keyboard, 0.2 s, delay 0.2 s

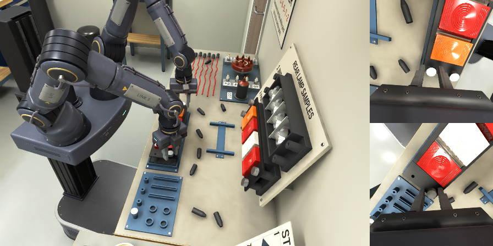R -36 704 614, 0 100 0, 78 0 62, 31. L 7 703 898, 0 100 0, -100 0 -1, 31. Base. Camera 773, 1 67 74, 100 -2 0

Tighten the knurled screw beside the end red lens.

R> r1 q4 x31 L> r1 q4 x31
